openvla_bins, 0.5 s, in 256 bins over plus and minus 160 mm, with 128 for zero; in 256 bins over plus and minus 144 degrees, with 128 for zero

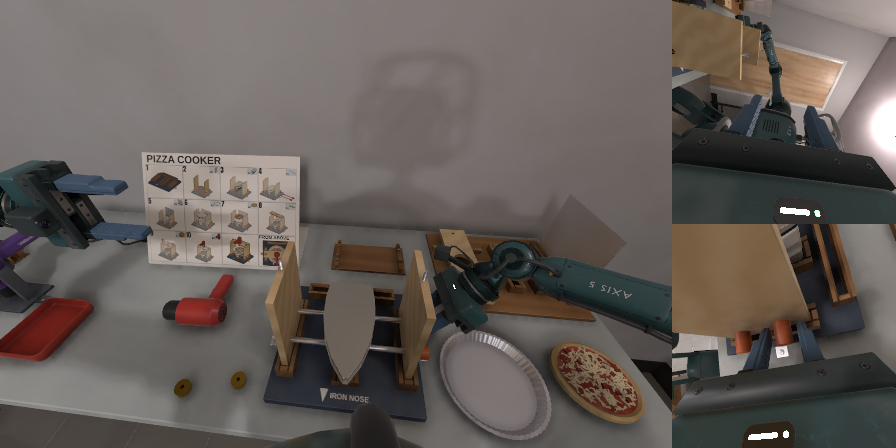R 159 194 513, -65 64 41, 10 -46 88, 36. L -272 -17 338, 99 7 -8, 1 -79 -62, 60. Base. Camera 1296, 0 -79 -61

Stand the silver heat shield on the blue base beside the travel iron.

167 100 113 128 132 130 82 128 128 128 128 128 128 139 128 128 128
